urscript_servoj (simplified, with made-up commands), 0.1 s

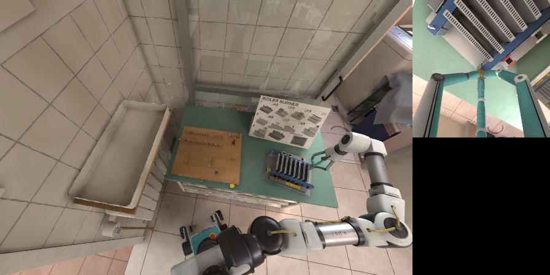R joints 88 114 -86 72 -85 86 166, 224 -785 77, -1 0 -100, 89 -46 0, 8, tips 0 -10 199, 9 5 200, -9 5 200. Torso joints 246. Base. Camera 154 -36 993, 47 -18 -86, -36 -93 -1
servoj([1.5336, 1.9837, -1.5090, 1.2555, -1.4853, 1.4991, 2.8957])
rq_move(243)
set_thumb([0.000, -0.010, 0.199])
set_index([0.009, 0.005, 0.200])
set_middle([-0.009, 0.005, 0.200])
set_torso([0.246])
set_base([0.000, 0.000, 0.0000])

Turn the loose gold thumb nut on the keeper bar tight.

servoj([1.5395, 1.9879, -1.4962, 1.2600, -1.4930, 1.5148, 2.7140])
rq_move(239)
set_thumb([0.000, -0.010, 0.200])
set_index([0.011, 0.006, 0.201])
set_middle([-0.010, 0.007, 0.201])
set_base([0.000, 0.000, -0.0001])
